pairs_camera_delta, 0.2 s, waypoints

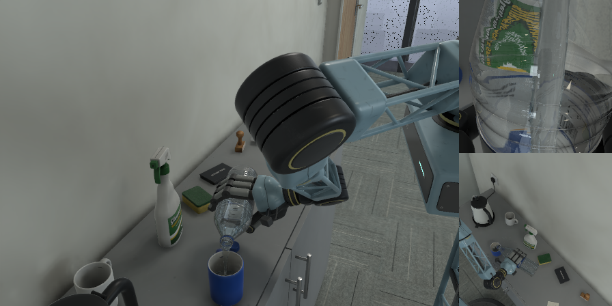R -17 146 1000, -89 25 38, -39 -86 -33, 44, tips 0 -39 175, 30 27 177, 0 29 177, -30 31 178. Camera 706, -3 -88 -48

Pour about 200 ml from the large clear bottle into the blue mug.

position x=+1 y=-4 z=-1 rotation rx=+1.0 ry=+0.5 rz=-0.9 grip=-15 thumb thumb_x=+0 thumb_y=+25 thumb_z=-6 index index_x=+0 index_y=-9 index_z=-1 middle middle_x=+0 middle_y=-10 middle_z=-2 ring ring_x=+0 ring_y=-11 ring_z=-2
